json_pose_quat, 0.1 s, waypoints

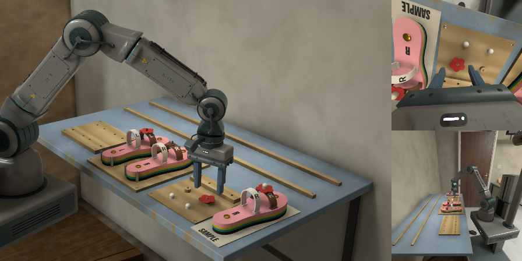R 292 -502 53, 0 1 -100, -10 99 1, 56. Base. Camera -775 -1236 719, 75 55 -37, 60 -80 3
{"arm": {"position": [0.292, -0.502, 0.053], "rotation": [0.001, 0.051, -0.999, -0.003], "gripper": 0.056}, "base": [0.000, 0.000, 0.000]}

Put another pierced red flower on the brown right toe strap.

{"arm": {"position": [0.292, -0.502, 0.045], "rotation": [0.003, 0.049, -0.999, 0.001]}, "base": [0.001, 0.000, 0.001]}
